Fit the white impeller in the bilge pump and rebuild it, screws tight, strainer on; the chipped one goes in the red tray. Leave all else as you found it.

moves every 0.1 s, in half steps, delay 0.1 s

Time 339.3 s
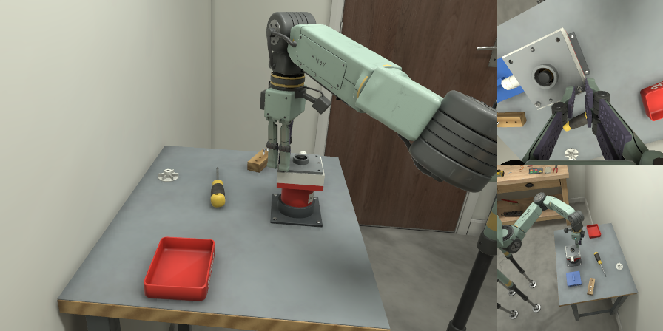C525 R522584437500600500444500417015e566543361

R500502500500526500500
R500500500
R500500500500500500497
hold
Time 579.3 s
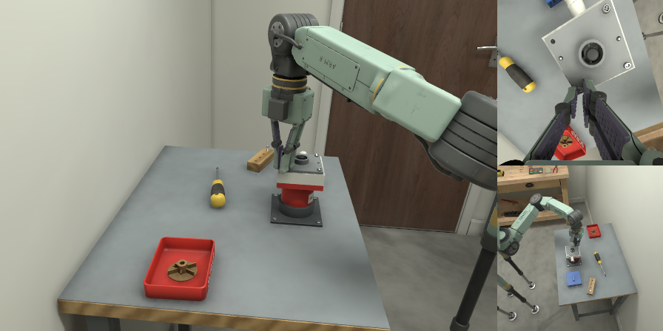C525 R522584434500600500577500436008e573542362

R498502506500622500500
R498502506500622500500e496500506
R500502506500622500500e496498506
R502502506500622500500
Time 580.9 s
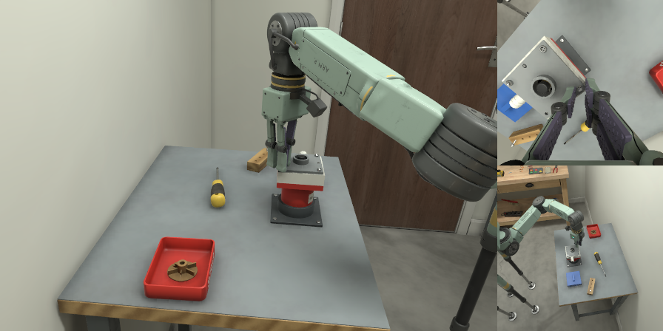C525 R522583437500600500429500430015e570546364

R497470568498440500500
R497486594500416500500
R497500606500404500500
R496506614500398500500e471454586
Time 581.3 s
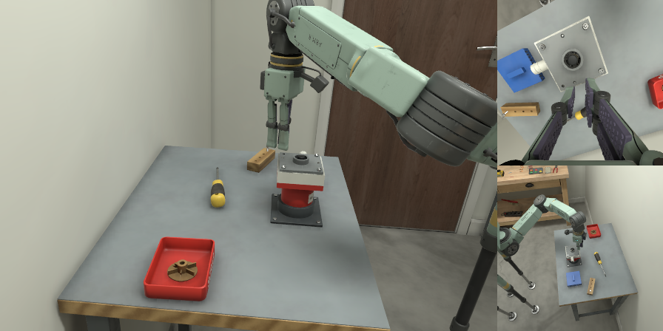C525 R522577449500600499461500408015e565538374

R496510614500398502500e473464588
R496520610502396502500e465496586
R497532606502396502500e465510584
R495544602502398502500e465522584
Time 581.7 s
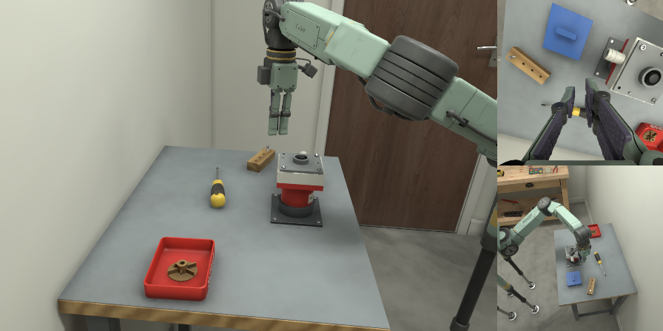C525 R521580476501600499544499410015e556532398

R497552602500396502500e469528584
R497556598502398502500e475524586
R497556598502398502500
R497550592502406502500
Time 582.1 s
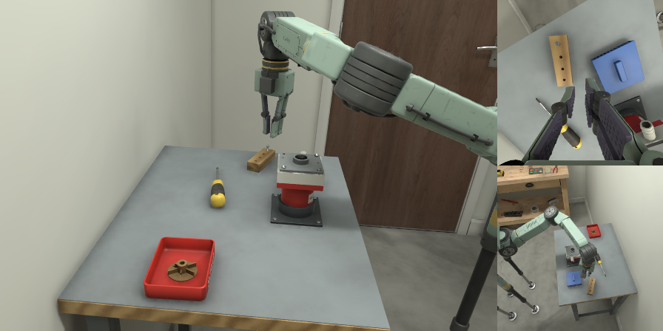C525 R520591498500600499594499466015e551537417

R497542578502420502500
R497534558502440502500
R497524538502460500500
R500512518500478500500
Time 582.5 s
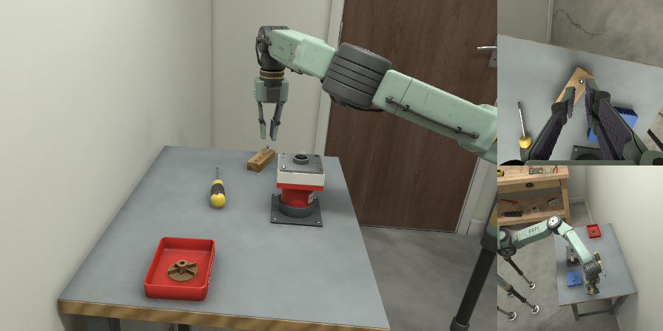C525 R520599512500600499599500515015e550539428

R500504506
hold
hold
hold
hold
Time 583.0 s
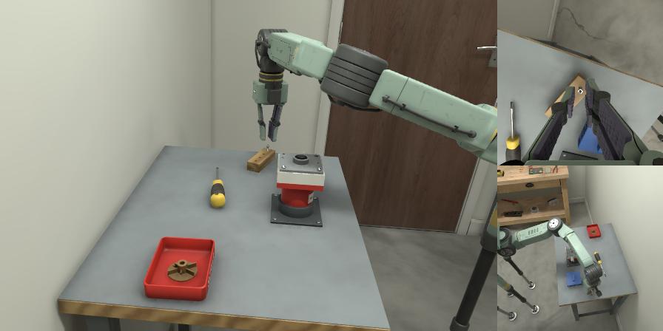C525 R519600515500600499597500524015e550540430

hold
R500512500
R502524498502502500500
R502528498
R500520500
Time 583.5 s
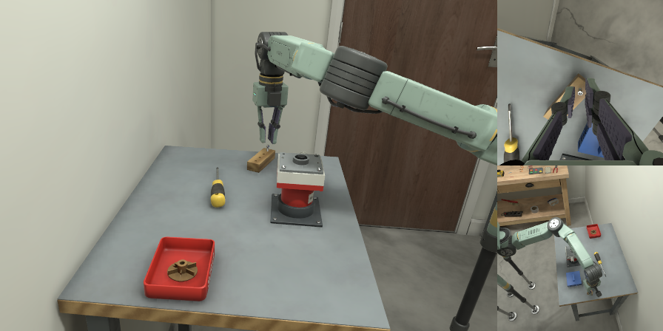C525 R520604515500600500597500523015e550541429

R500512500
hold
hold
R500500500500500500492
